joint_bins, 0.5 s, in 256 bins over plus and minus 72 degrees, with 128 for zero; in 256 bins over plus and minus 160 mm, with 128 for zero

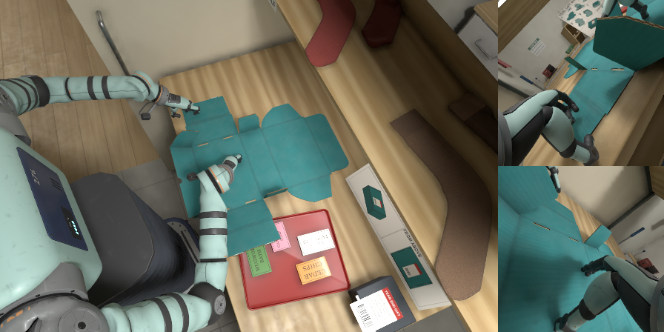R joints 33 17 -52 92 36 -74 52, 439 18 13, 3 1 -100, 85 53 3, 81, tips 13 -10 102, 18 89 104, 3 90 105. L joints 4 48 -21 105 57 -49 13, 422 283 12, 13 -6 -99, -89 44 -14, 30, tips 13 -10 91, 13 -69 91, 5 -37 62. Torso joints 348. Base. Camera 281 -315 912, 23 33 -92, 85 -53 2

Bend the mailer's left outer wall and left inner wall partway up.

128 128 128 128 128 128 128 255 129 127 128 128 128 128 128 128 128 130 126 126 122 127 131 125 94 128 128 128 128 128 128 128 128 128 128 128 128 128
